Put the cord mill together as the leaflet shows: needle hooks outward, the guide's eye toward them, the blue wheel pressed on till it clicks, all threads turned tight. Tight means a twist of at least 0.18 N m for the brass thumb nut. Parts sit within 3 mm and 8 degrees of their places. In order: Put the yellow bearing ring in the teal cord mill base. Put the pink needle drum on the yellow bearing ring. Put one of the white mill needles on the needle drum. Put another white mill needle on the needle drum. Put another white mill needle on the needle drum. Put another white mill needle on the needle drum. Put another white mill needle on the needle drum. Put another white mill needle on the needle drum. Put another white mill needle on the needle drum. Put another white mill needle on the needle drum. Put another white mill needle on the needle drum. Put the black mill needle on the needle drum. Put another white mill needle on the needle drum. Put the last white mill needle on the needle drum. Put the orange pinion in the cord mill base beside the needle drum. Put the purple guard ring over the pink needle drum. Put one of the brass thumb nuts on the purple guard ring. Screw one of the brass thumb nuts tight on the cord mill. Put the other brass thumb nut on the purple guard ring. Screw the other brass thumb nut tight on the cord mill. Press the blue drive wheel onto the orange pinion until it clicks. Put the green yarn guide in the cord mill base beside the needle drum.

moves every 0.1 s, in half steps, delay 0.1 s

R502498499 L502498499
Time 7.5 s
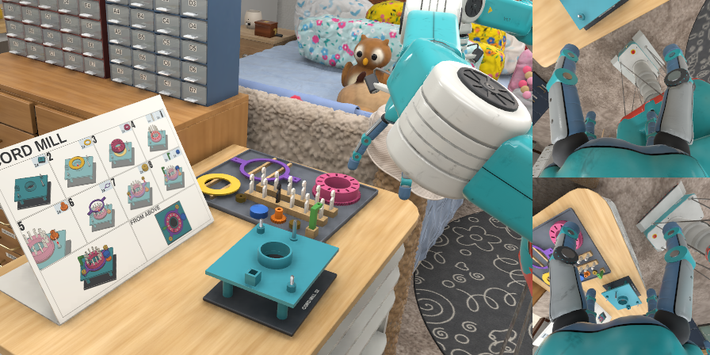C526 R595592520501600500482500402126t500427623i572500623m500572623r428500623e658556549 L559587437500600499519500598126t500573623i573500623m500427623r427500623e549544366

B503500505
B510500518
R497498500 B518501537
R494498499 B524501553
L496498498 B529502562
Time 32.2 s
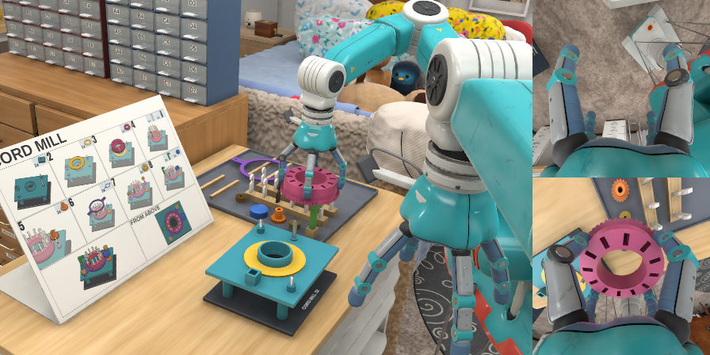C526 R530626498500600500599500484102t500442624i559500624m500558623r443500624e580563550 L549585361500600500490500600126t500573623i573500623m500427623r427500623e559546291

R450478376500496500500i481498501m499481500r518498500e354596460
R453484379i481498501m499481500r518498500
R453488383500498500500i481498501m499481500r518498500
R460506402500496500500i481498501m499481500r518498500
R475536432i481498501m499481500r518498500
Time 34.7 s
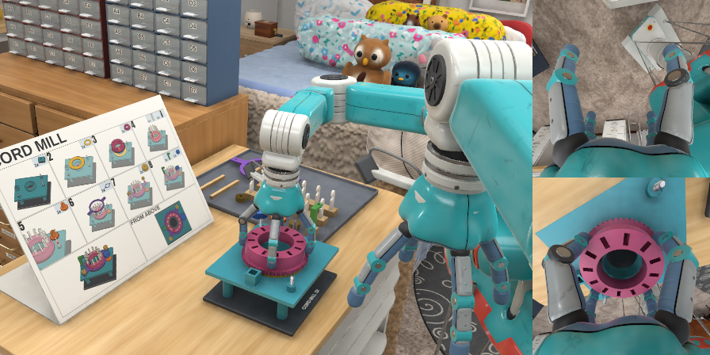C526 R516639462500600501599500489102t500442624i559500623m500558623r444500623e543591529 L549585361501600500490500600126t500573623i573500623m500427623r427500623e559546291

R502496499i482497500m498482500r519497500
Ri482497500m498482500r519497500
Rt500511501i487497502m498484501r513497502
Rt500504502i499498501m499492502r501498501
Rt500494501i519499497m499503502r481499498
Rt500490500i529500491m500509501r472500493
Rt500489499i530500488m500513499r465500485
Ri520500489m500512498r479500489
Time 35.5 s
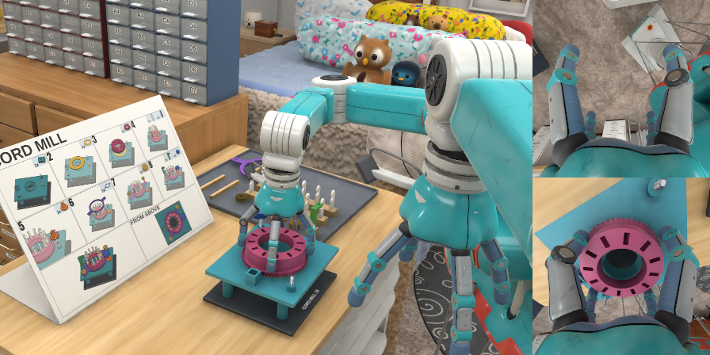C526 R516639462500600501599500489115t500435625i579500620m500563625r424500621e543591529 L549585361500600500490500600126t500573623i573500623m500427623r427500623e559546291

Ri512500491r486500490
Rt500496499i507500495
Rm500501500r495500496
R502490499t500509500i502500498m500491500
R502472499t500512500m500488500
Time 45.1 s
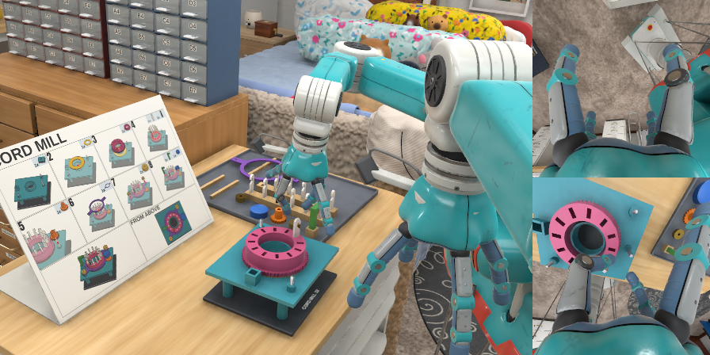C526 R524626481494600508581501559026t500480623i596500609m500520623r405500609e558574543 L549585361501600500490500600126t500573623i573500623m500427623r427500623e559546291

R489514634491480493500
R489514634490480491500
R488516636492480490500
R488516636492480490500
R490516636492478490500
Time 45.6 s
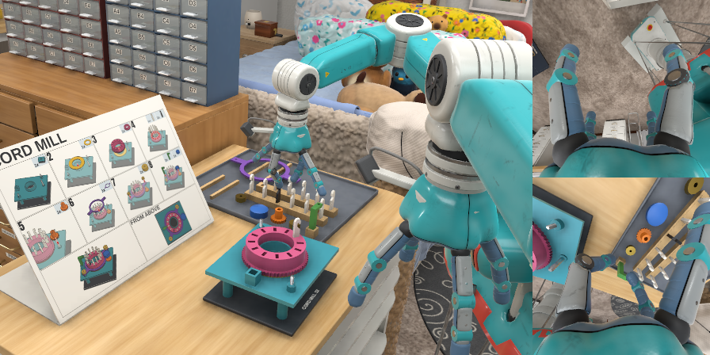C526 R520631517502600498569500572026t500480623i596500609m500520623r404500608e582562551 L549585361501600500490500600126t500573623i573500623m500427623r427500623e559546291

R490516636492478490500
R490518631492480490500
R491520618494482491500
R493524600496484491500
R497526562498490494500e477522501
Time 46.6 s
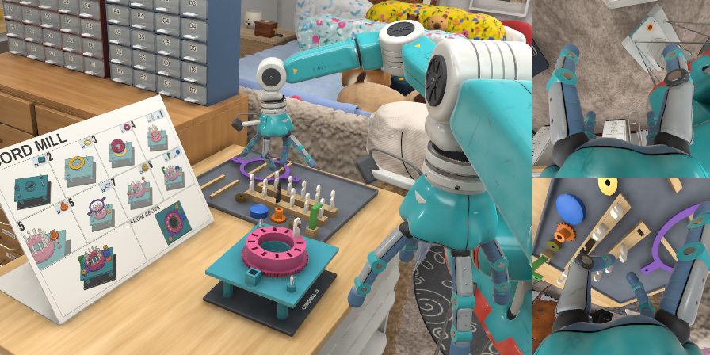C526 R517642553513599491554500584026t500480623i596500609m500520623r404500608e579567551 L549585361501600500490500600126t500573623i573500623m500427623r427500623e559546291

hold
hold
R502508499500498500500t500504500m500497500
R502520499m500496500
R502524499t500505500
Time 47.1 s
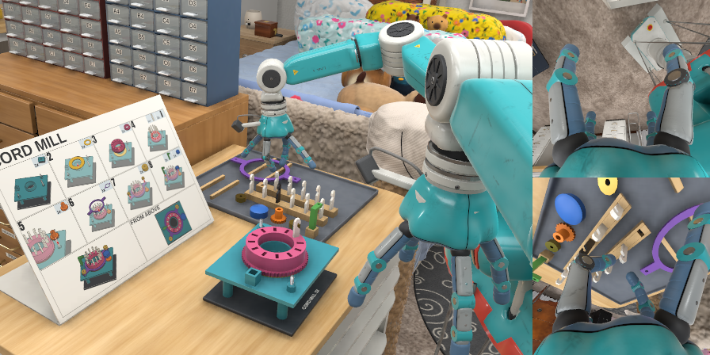C526 R517644553513599491554500584022t500483623i596500609m500518623r404500608e579568551 L549585361500600500490500600126t500573623i573500623m500427623r427500623e559546291

R501520502t500505500m500496500
R503512501t500505500m500496500
R502506499t500505500m500496500
Rt500505500m500496500
R500496500t500505500m500496500
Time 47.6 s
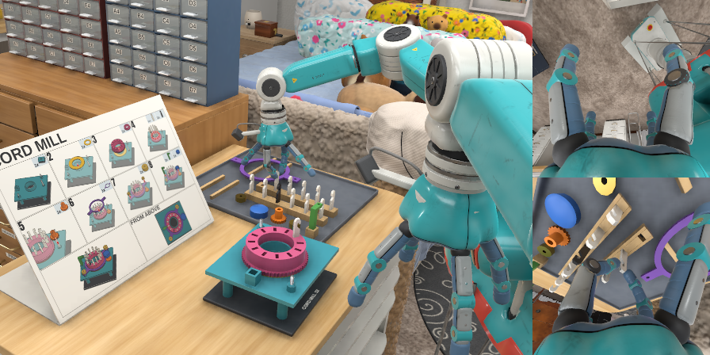C526 R517647553513599491554500584010t500490623i596500609m500513623r404500608e578570551 L549585361500600500490500600126t500573623i573500623m500427623r427500623e559546291

R500482500t500501499m500499499
R501464497500498500500t500504497i498500501m500492496r502500502
R504446490500492500500t500508494i495500504m500486491r505500504
R504434479500484500500t500511493i495500504m500483490
R505430453500468500500t500510494i495500504m500485491r505500504
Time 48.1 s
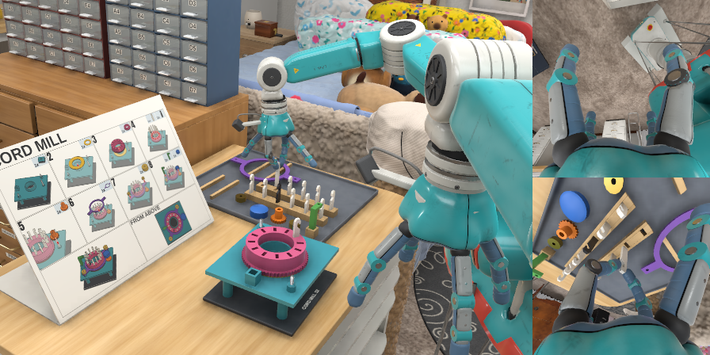C526 R517637551513599492548500588007t500491622i593500611m500511622r407500612e580565551 L549585361501600500490500600126t500573623i573500623m500427623r427500623e559546291

R509436425500450500500i495500504r505500504
R509446399500432500500i495500504r505500504
R510454381499418498500i494500504r506500504
R512460374501414497500i494500504r506500504
R513460372500414500500i494500504r506500504
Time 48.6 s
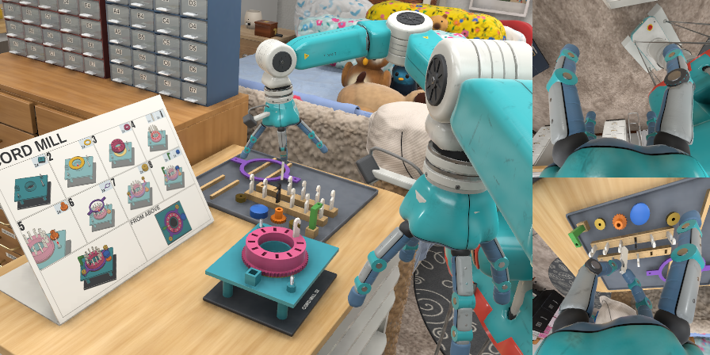C526 R520623524515599503485499599007t500491622i585500617m500511622r414500617e579563550 L549585361501600500490501600126t500573623i573500623m500427623r427500623e559546291

R513460372498412501500i494500503r506500503
R514460374500412500500i494500503
R514460374499414498500e419524470
R514458374499414498500i496500502r504500502e412508458
R514458374500414500500e408490444
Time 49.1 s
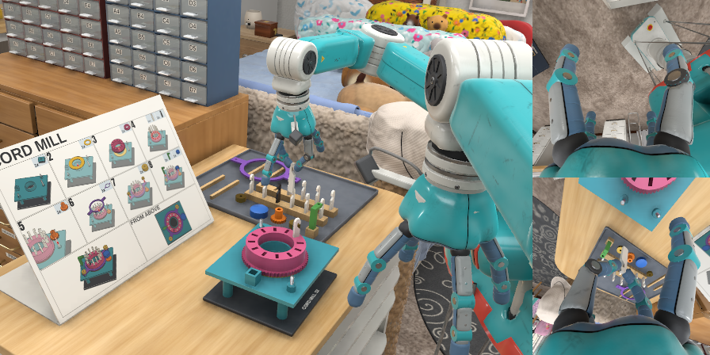C526 R524613490508599513416500555007t500491622i578500621m500511622r421500620e559568543 L549585361500600500490501600126t500573623i573500623m500427623r427500623e559546291

R513466378498416501500e415472435
R513492393499426498500e427478437
R512518413499440498500e439494440
R508542445500460500500e462508466
R502552473498480501500
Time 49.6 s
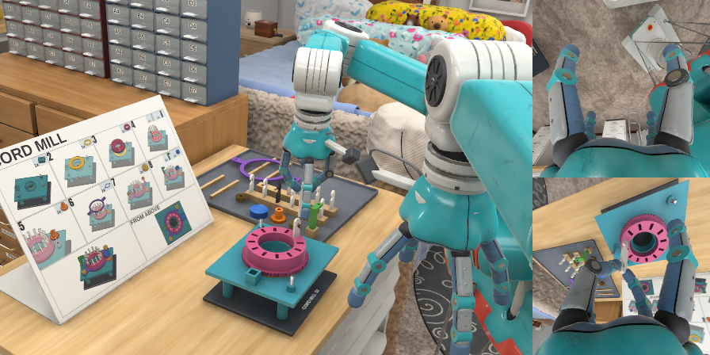C526 R527614464499599516400500496007t500491622i576500622m500511622r424500622e541565527 L549585361501600500490500600126t500573623i573500623m500427623r427500623e559546291

R503546490
R502532499
R501516502
hold
hold
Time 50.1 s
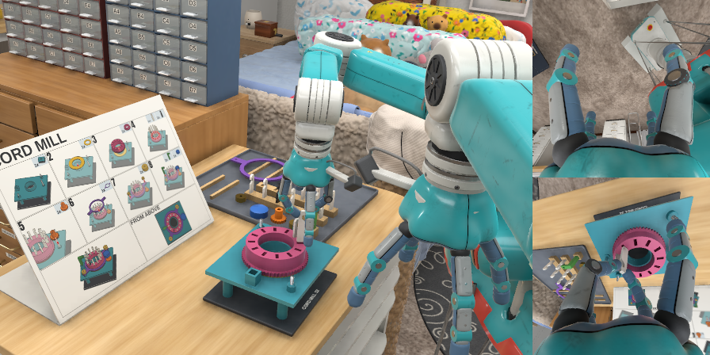C526 R527622463499599515400500493007t500491622i576500622m500511622r424500622e540569527 L549585361500600500490500600126t500573623i573500623m500427623r427500623e559546291

hold
R502498499
hold
hold
hold
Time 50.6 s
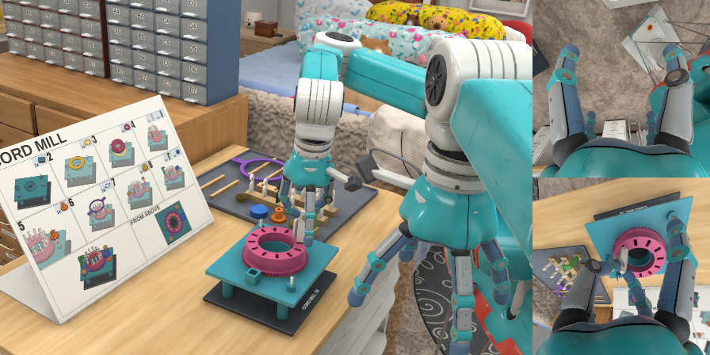C526 R527622463499599514400500493007t500491622i576500622m500511622r424500622e540569527 L549585361501600500490500600126t500573623i573500623m500427623r427500623e559546291

R501504502499500498500
R501510504499502496500
R501516504
R501520502
R502524499
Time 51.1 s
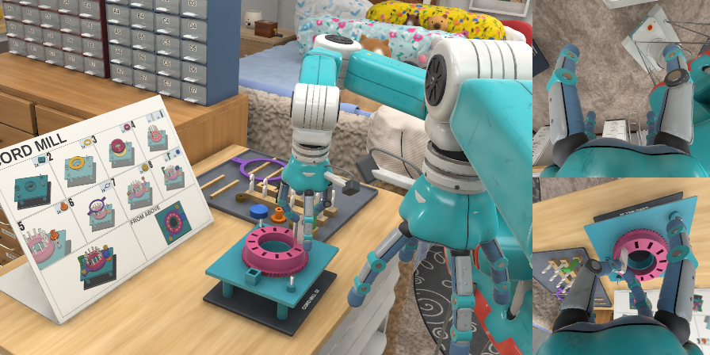C526 R527625463501599514400502494007t500491622i576500622m500511622r424500622e541571527 L549585361501600500490500600126t500573623i573500623m500427623r427500623e559546291

R502524499
R503516501
hold
hold
hold
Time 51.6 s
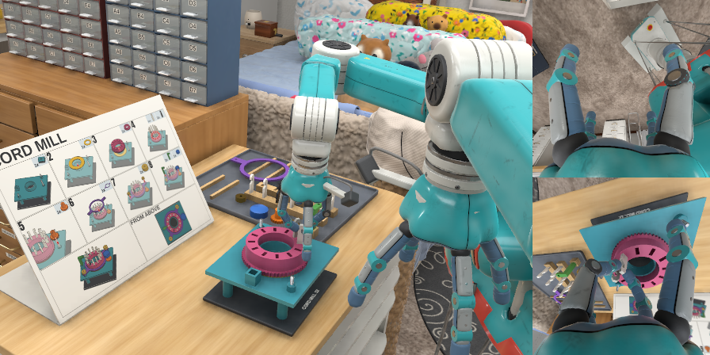C526 R527629463501599514400502494007t500491622i576500622m500511622r424500622e540573527 L549585361500600500490500600126t500573623i573500623m500427623r427500623e559546291

Rt500507496m500489495r501500500
Rt500503499m500496499
Rt500499500m500501500r499500500
Rt500498500m500502500r499500500
Rt500497500m500503500
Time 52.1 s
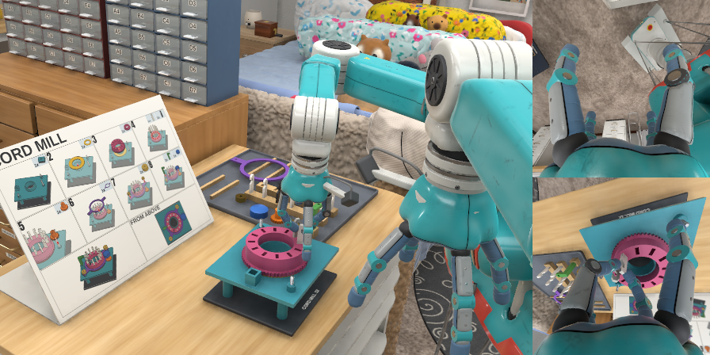C526 R527629463501599514400502494010t500490623i576500622m500513622r423500622e540574527 L549585361501600500490500600126t500573623i573500623m500427623r427500623e559546291

R500498500t500496500m500504500
Rt500492500i510500495m500506500r491500495
Ri513500492r486500491
Ri513500492m500503501r486500491
Ri509500493m500502501r489500492
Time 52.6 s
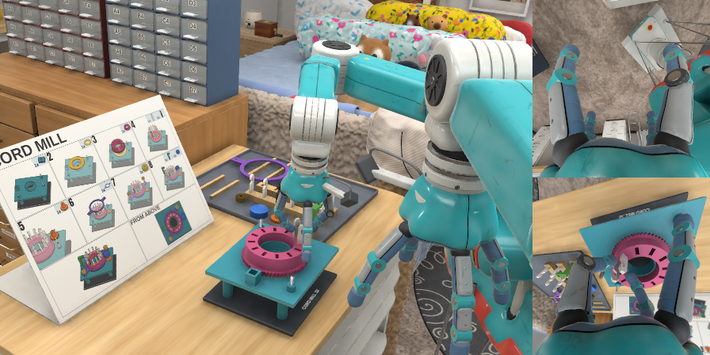C526 R527629463501599514400502494024t500481623i587500616m500519622r413500615e540574527 L549585361501600500490500600126t500573623i573500623m500427623r427500623e559546291

R502494499t500499501i509500493r492500494
R501478502r494500495
R501462513498508501500i505500496
R501462549500536500500
R502474590500566500500
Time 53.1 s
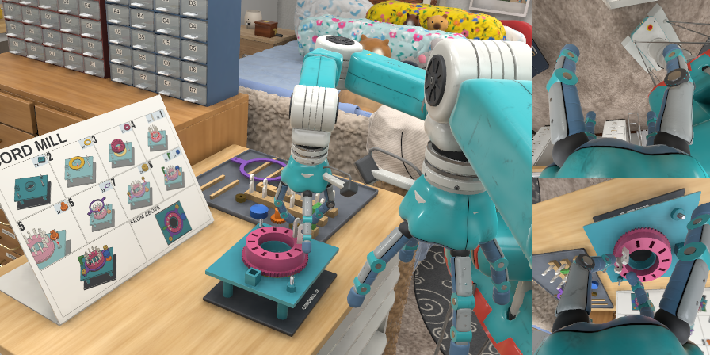C526 R527623468502599513400501505026t500480623i595500609m500519623r404500609e544570531 L549585361501600500490500600126t500573623i573500623m500427623r427500623e559546291

R500496618500588500500
R500516634500598500500
R500524638502602499500
R500524640502602499500
R500524640502602499500
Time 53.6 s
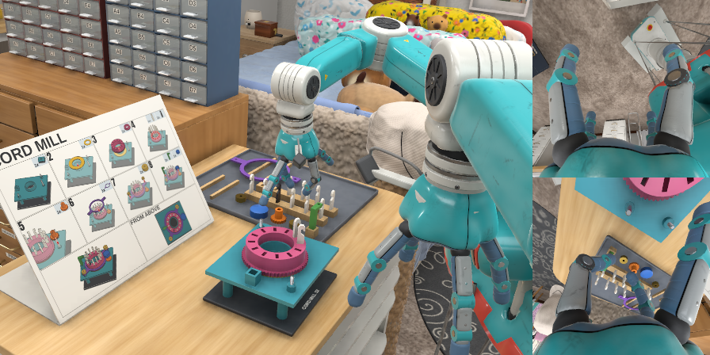C526 R526627503513599507443502582026t500480623i596500609m500519623r404500608e572563548 L549585361501600500490500600126t500573623i573500623m500427623r427500623e559546291

R500524638502602499500
R500526638502602499500
R502526637503600501500
R502526627503592501500
R502528607500578500500
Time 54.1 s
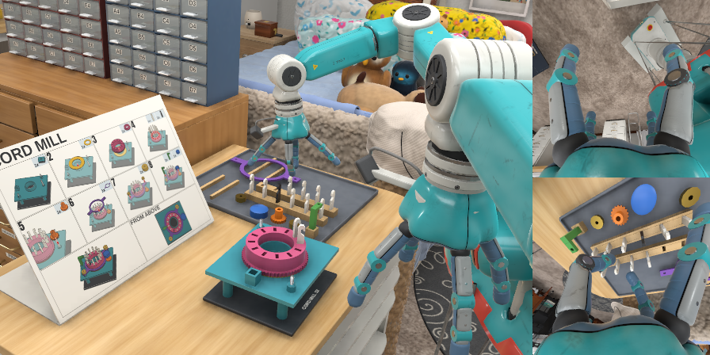C526 R525635539515599494534500594026t500480623i596500609m500519623r404500608e586558551 L549585361500600500490500600126t500573623i573500623m500427623r427500623e559546291

R501530566500548500500
R500530528502520499500
R502518506
hold
R500498500
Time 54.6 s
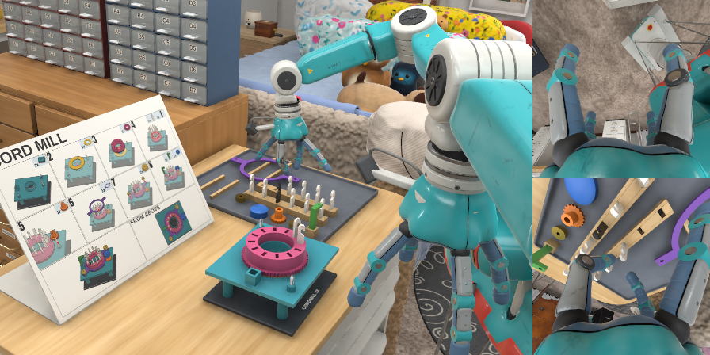C526 R525641548514599491554500584026t500480623i596500609m500520623r404500608e585560551 L549585361501600500490500600126t500573623i573500623m500427623r427500623e559546291

hold
hold
hold
R499510498499500503500t500505500m500496500
R499522498t500506500m500495500
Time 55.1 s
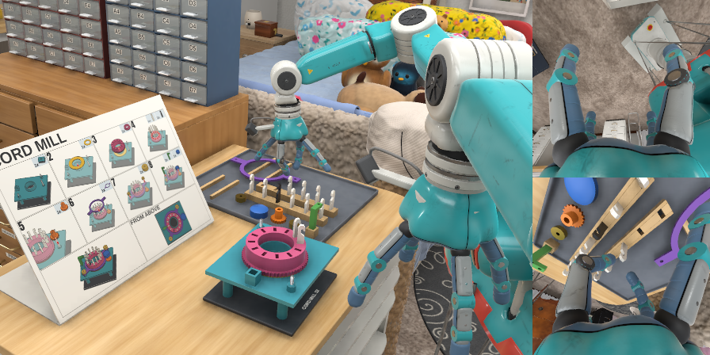C526 R525642548513599491554500584025t500481624i596500609m500519623r404500608e585560551 L549585361500600500490500600126t500573623i573500623m500427623r427500623e559546291

R500524500t500506500m500495500
R501520502t500506500m500495500
R502514499t500506500m500495500
R502506499t500506500m500495500
Rt500506500m500494500
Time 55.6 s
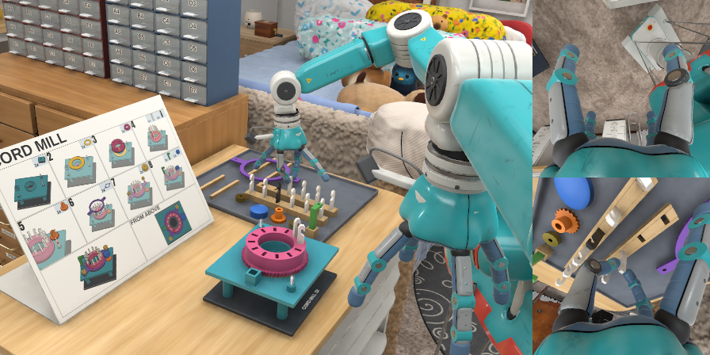C526 R525648548513599491554501584010t500490624i596500609m500513624r404500608e583562551 L549585361500600500490500600126t500573623i573500623m500427623r427500623e559546291

R500496500t500503498m500494497
R502482499t500507495i497500503m500488493r503500503
R501464497500498500500t500511492i495500504m500482488r505500504
R502446488500494500500m500484490r505500504
R501436476500488500500t500513493i495500504m500483490r505500504
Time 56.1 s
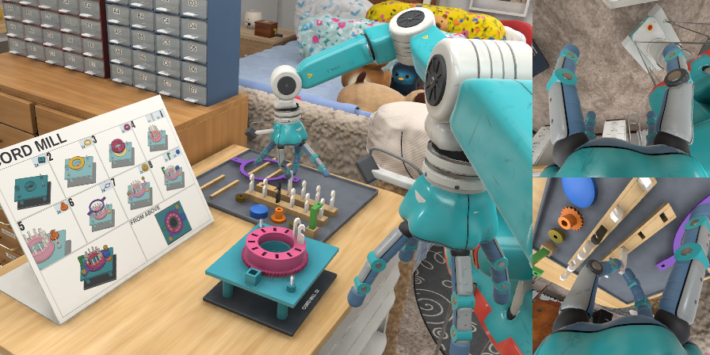C526 R525641547513599491552501585007t500491623i592500612m500511623r408500612e585560551 L549585361501600500490500600126t500573623i573500623m500427623r427500623e559546291

R500432452500476500500i495500504r505500504
R501434426500462500500t500512493i494500504r505500504
R501444400500448500500r506500504
R500454382500438500500i494500504r506500504
R498460373500434500500i494500503r506500504e457510494
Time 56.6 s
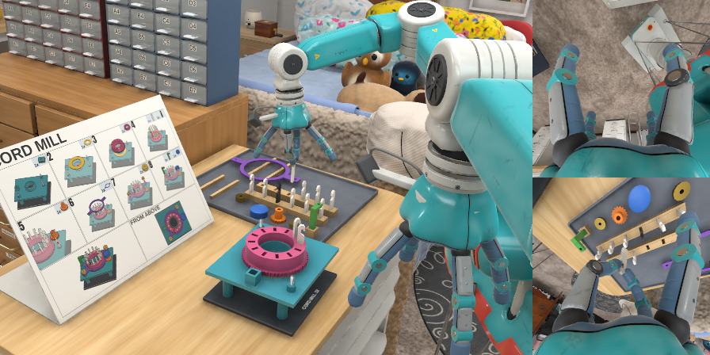C526 R525625525515599497515500599007t500491623i585500617m500511623r415500617e585558550 L549585361500600500490501600126t500573623i573500623m500427623r427500623e559546291

R498460373500432500500i494500503r506500503
R498458373498434501500
R501460374497434499500i495500503
R501460374499434498500i496500502r504500502
R500460373500434500500e398512451
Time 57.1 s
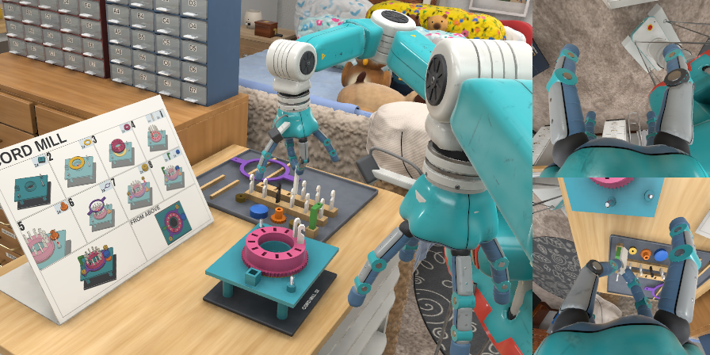C526 R525615491513599507453500588007t500491623i577500621m500511623r421500620e564562544 L549585361500600500490501600126t500573623i573500623m500427623r427500623e559546291

R500460373498434501500
R502464376500436500500
R502490392500444500500
R502518413499454498500
R502542445497470499500
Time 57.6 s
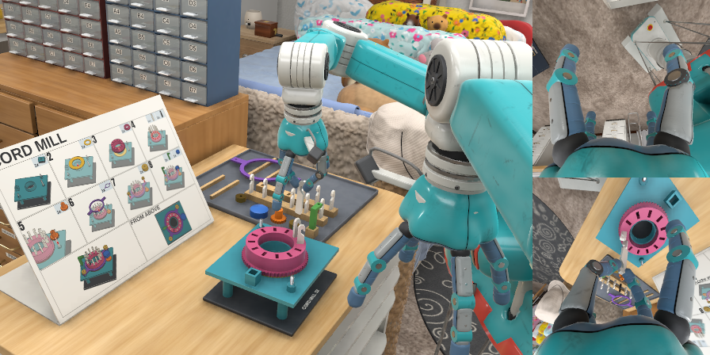C526 R525611461508599513413501550007t500491623i575500622m500511623r424500622e539566524 L549585361500600500490500600126t500573623i573500623m500427623r427500623e559546291

R502552473498486501500
R503546490
R501532497
R501516502
R503504501
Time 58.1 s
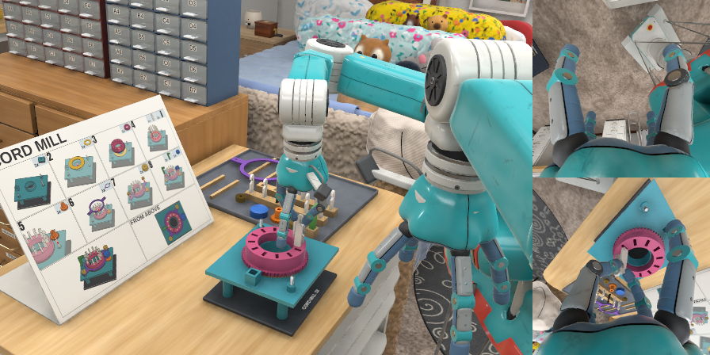C526 R525621457507599512410501544007t500491623i575500622m500511623r424500622e536572522 L549585361501600500490500600126t500573623i573500623m500427623r427500623e559546291

hold
hold
R501498502
hold
hold
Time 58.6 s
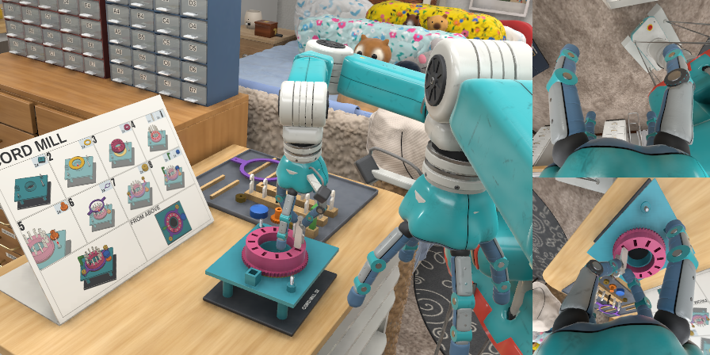C526 R525622457507599512410501545007t500491623i575500622m500511623r424500622e536572522 L549585361501600500490500600126t500573623i573500623m500427623r427500623e559546291

R502498499
hold
hold
R503504501499498498500
R503510501499498496500
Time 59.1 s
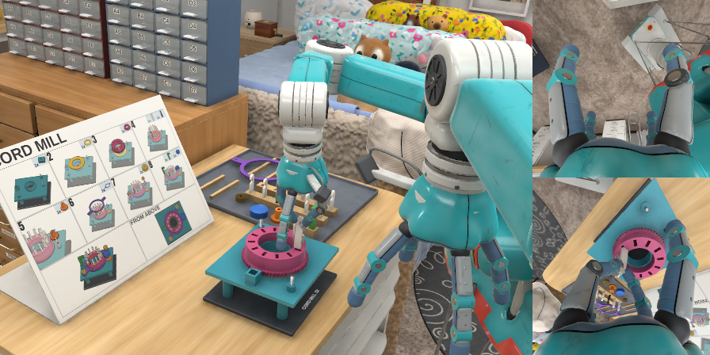C526 R526622457508599512410502544007t500491623i575500622m500511623r424500622e536572522 L549585361501600500490500600126t500573623i573500623m500427623r427500623e559546291

R501516502e501506504
R500520500e499504498
R502524499
R503526501
R501516502
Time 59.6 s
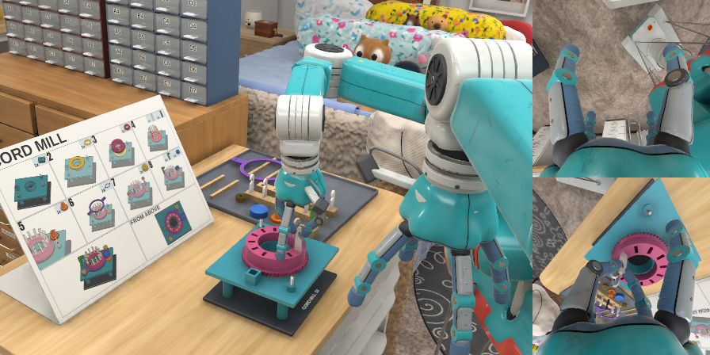C526 R526629457509599511410503544007t500491623i575500622m500511623r424500622e536575522 L549585361500600500490500600126t500573623i573500623m500427623r427500623e559546291

hold
R502498499
hold
Rt500509495m500488494
Rt500503498m500496498
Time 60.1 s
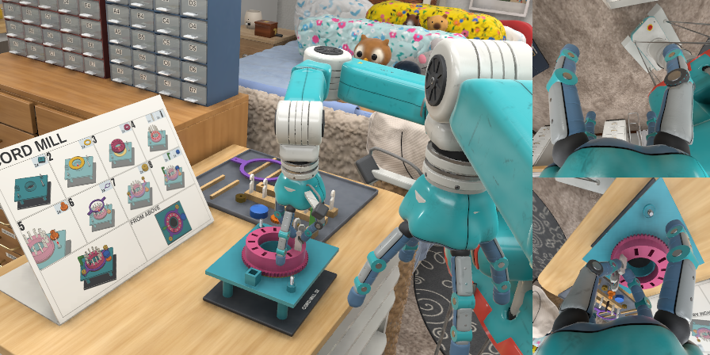C526 R526629457509599511410503544007t500491623i575500622m500511623r424500622e536575522 L549585361501600500490500600126t500573623i573500623m500427623r427500623e559546291

Rt500499500m500501500
Rt500498500m500502500
Rt500497500m500503500
Rt500496500m500504500
Rt500491500i510500495m500508500r490500495
